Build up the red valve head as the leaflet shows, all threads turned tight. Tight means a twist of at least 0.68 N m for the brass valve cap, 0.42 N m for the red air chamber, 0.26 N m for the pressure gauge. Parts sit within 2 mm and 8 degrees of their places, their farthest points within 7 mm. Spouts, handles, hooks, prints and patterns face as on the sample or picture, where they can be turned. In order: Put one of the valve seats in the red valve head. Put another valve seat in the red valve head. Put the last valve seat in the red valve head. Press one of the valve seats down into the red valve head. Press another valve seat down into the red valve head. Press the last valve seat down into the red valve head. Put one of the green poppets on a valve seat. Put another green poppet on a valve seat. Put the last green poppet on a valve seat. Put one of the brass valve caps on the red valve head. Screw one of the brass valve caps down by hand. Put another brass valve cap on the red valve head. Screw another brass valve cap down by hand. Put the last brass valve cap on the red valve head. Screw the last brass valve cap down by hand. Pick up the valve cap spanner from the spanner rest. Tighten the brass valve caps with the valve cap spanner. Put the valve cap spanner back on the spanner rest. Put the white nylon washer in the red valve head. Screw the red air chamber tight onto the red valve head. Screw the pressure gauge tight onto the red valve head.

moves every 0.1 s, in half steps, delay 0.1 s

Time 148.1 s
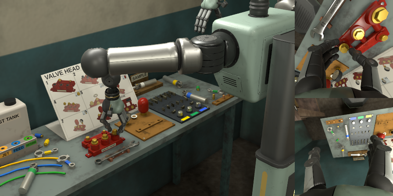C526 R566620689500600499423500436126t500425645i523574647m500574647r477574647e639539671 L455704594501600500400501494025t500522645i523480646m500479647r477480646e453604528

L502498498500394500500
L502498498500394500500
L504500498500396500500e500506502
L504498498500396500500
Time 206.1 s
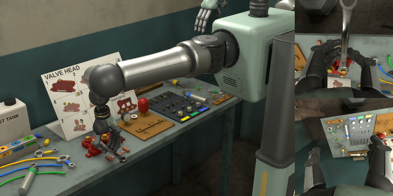C526 R566620689500600499423500436126t500425645i523574647m500574647r477574647e639539670 L451704558508600505419509441013t500517644i523486646m500486646r477486647e465604491

L481498483500532500500
L479496487500532500500
L479496487498532500500
Re494500500 L479496489498532502500e493492513
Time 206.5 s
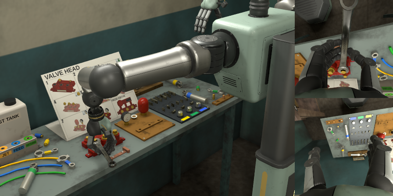C526 R566620689500600500423500436126t500425645i523574647m500574647r477574647e639539670 L446704555509600504408510462013t500517644i523486646m500486646r477486647e465604491

L479496491500530500500
L488496495500520500500
hold
hold
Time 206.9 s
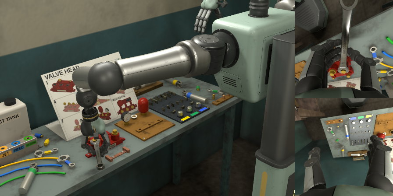C526 R566620689500600499423500436126t500425645i523574647m500574647r477574647e639539670 L442704553509600502403509479013t500517644i523486646m500486646r477486647e464603492

hold
hold
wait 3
L498496498500508500500
L490496497500516500500
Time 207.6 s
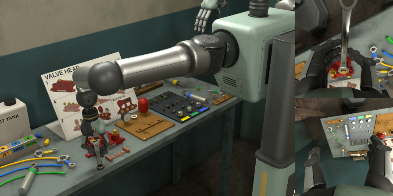C526 R566620689500600499423500436126t500425645i523574647m500574647r477574647e639539670 L442704553509600502402509480013t500517644i523486646m500486646r477486647e464603493

L488496497500520500500
L488496497500518500500
L494496498500512500500
hold
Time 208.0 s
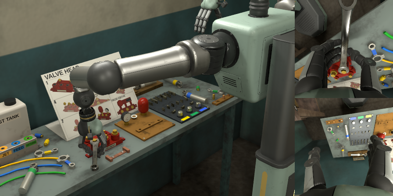C526 R566620689500600499423500436126t500425645i523574647m500574647r477574647e639539670 L439704553509600501401509493013t500517644i523486646m500486646r477486647e463603494

hold
L492496499500512500500
L484496499500524500500
L488498499500518500500
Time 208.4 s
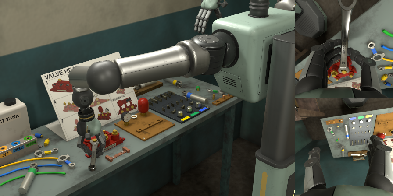C526 R566620689500600500423500436126t500425645i523574647m500574647r477574647e639539670 L437704553510600500400510502013t500517644i523486646m500486646r477486646e462602495

hold
L502496500
hold
hold
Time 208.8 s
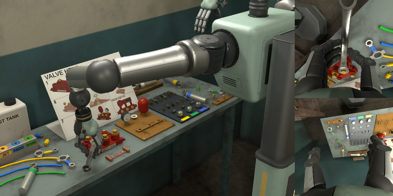C526 R566620689500600499423500436126t500425645i523574647m500574647r477574647e639539670 L436704552510600500401510505013t500517644i523486646m500486646r477486647e462602496

hold
L508496499500496500500
L512496499500490500500
L510496497
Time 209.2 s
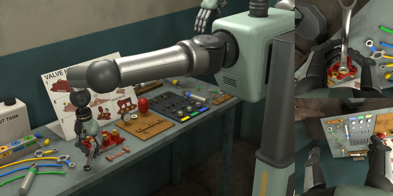C526 R566620689500600499423500436126t500425645i523574647m500574647r477574647e639539670 L437704553510600500400510501013t500517644i523486646m500486646r477486647e462603495

L508496493
L509498485
L510498475
L512496467
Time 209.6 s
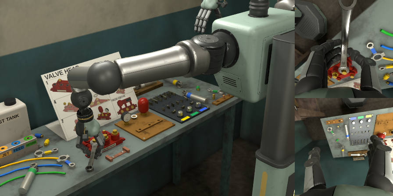C526 R566620689500600499423500436126t500425645i523574647m500574647r477574647e639539670 L438705550510600500400510500013t500517644i523486646m500486646r477486646e464603492

L514496467500498502500
L523496478500490502500
L534496492500478500500
L548496503500462500500
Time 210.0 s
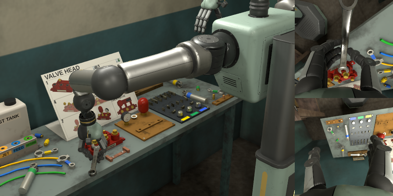C526 R566620689500600500423500436126t500425645i523574647m500574647r477574647e639539670 L443704545509600501401509492013t500517644i523486646m500486646r477486647e468604486

L559498510500450500500
L563498518502444500500
L562496526502440500500
L557496534500440500500
